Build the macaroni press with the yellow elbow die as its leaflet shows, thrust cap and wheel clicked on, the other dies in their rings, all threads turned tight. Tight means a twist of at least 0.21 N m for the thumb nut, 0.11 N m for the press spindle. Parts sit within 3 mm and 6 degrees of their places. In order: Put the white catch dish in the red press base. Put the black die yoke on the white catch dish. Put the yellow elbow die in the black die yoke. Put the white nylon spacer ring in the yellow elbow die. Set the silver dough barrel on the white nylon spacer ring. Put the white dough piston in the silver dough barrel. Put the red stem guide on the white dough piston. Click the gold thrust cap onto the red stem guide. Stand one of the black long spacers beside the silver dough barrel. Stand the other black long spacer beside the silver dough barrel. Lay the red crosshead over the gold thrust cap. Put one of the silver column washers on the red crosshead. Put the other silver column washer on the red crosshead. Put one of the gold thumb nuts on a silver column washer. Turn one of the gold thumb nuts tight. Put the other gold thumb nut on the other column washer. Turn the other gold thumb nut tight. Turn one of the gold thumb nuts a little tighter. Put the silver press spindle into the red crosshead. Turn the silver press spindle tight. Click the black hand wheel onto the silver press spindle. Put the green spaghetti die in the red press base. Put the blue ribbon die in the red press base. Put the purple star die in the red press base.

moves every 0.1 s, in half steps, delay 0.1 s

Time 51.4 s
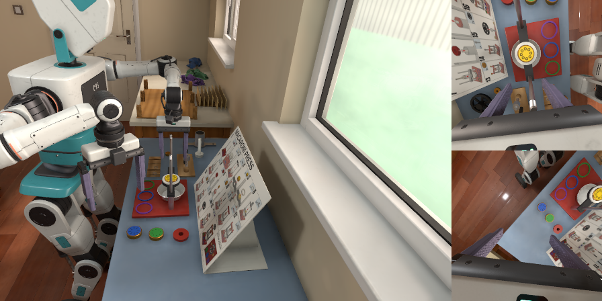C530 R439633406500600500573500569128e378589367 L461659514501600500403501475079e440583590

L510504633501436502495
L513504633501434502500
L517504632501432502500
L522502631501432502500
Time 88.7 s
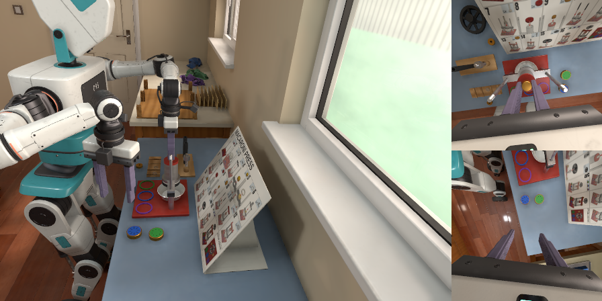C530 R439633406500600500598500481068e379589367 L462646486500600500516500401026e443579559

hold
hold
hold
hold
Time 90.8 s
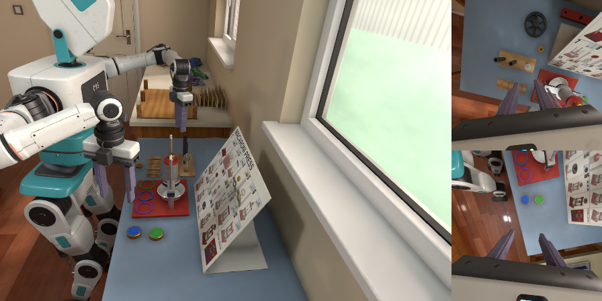C530 R439633406500600500598500481068e379589367 L465643540500600500560500420037e429581609

L505570608502474499500e446528569
L504564601503478500500
L504548576501486502500
L503530547500492500500
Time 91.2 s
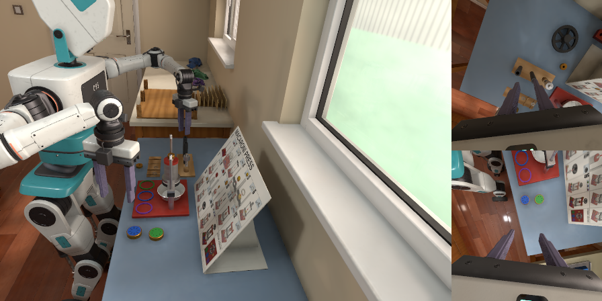C530 R439633406500600500598500481068e379589367 L465658563499600500574500432037e418587622

L501514523502496499500
hold
hold
L500516500
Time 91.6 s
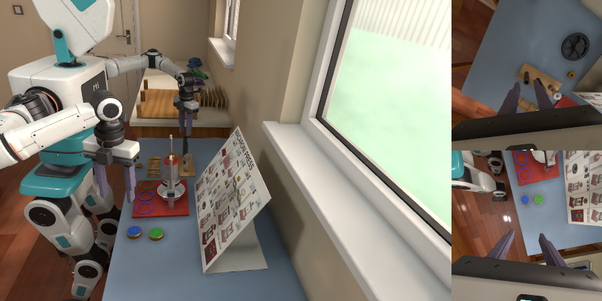C530 R439633406500600500598500481068e379589367 L466661567500600500575500434037e416588624

L500536500
L500554500
L500560500
L498550501
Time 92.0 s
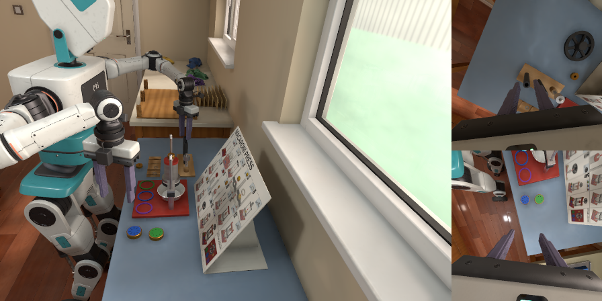C530 R439633406500600500598500481068e379589367 L466670567500600500575500434037e417592623

L500532500500500500463
L500514500
L500504500
hold
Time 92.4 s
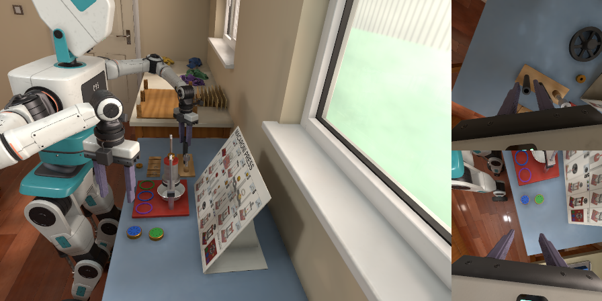C530 R439633406500600500598500481068e379589367 L465676567500600500575500434037e417594623

hold
hold
hold
hold
L500482500
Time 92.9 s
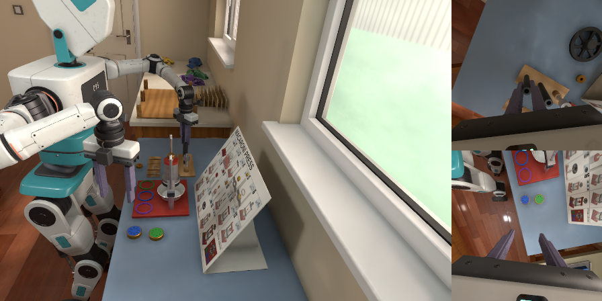C530 R439633406500600500598500481068e379589367 L465676567500600500575500434019e417594623

L500458500
L499430498
L495408494e497458500
L481402471500502500500
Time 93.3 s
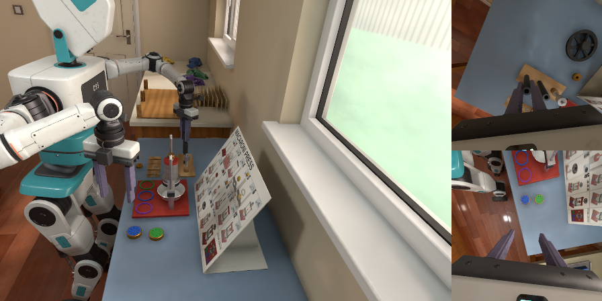C530 R439633406500600500598500481068e379589367 L465665567500600500575500434019e416588624

L468408446500504500500
L461416429501506502500
L461420420500506503500
L466422416498508501500
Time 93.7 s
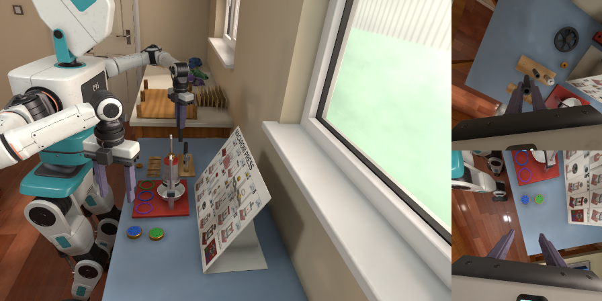C530 R439633406500600500598500481068e379589367 L458645555501600500573500432019e421579618

L475422414498508501500
L481422412501508502500
L488422411500508500500
L495422410498508501500
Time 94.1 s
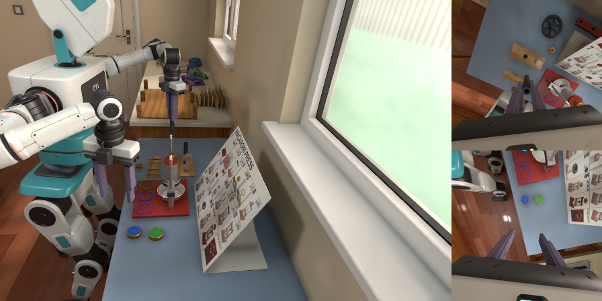C530 R439633406500600500598500481068e379589367 L453627536500600501569501427019e430569603

L500424411498508501500e524448414
L509430411500508500500
L514442417499506498500
L514474436
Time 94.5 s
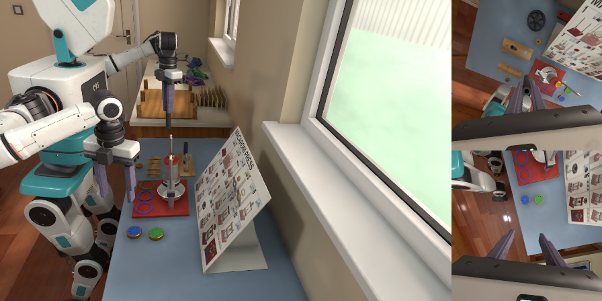C530 R439633406500600500598500481068e379589367 L454611516499600501565501424019e434559584

L511502457499502498500
L506508479
hold
L502500499
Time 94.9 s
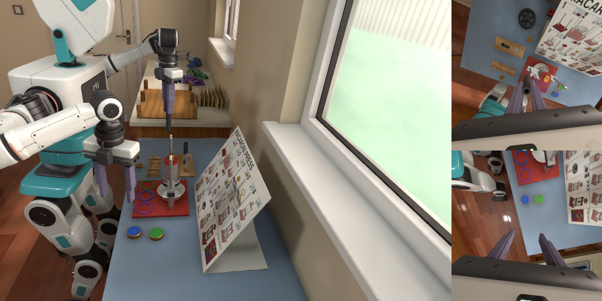C530 R439633406500600500598500481068e379589367 L456610508500600501564501423019e435559578

hold
L502502499
L509508489
L516514481
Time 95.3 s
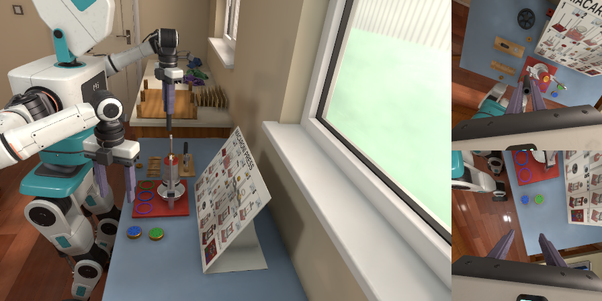C530 R439633406500600500598500481068e379589367 L456610508500600500564500423019e436559577

L513518484
L506520492499500498500
L502520499
L501520502
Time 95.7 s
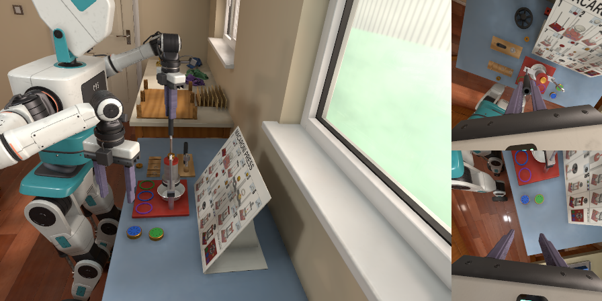C530 R439633406500600500598500481068e379589367 L458614505500600500564500423019e437561576

L501522502
L500520500
L500510500
hold
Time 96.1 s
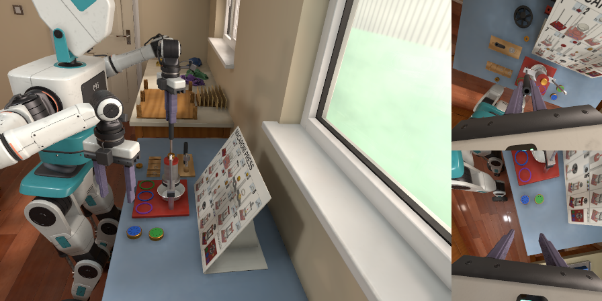C530 R439633406500600500598500481068e379588367 L459618505500600500564500423019e438563576

L500508500
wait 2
L499506498
L496506498
L497506497
hold
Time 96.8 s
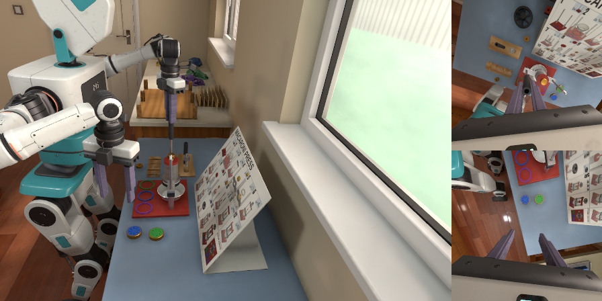C530 R439633406500600500598500481068e379589367 L459618505501600500564499423019e437563576

L500506497
L502506499
hold
L500506500
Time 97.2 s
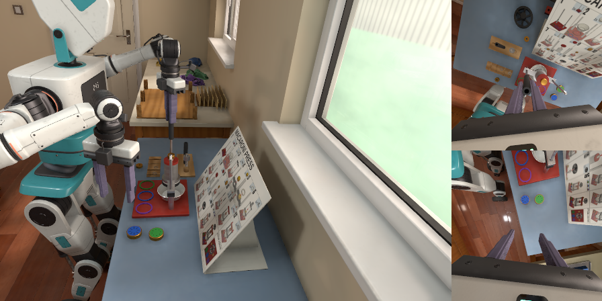C530 R439633406500600500598500481068e379589367 L459618505500600500564500423019e438563576

hold
L498506501
hold
L497506500
